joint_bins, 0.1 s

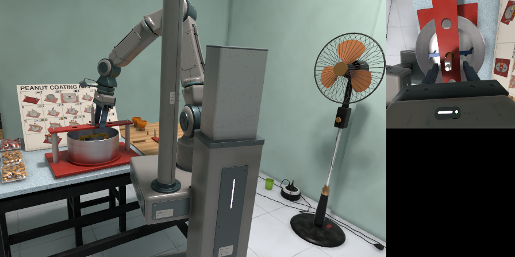R joints -5 20 42 120 -4 39 -57, 358 314 158, -5 20 -98, 97 25 0, 61. Torso joints 401. Base. Camera -785 360 489, 89 -36 -29, -35 -93 7

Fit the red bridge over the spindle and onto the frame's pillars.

135 120 132 125 135 138 122 141 128 128 128 128
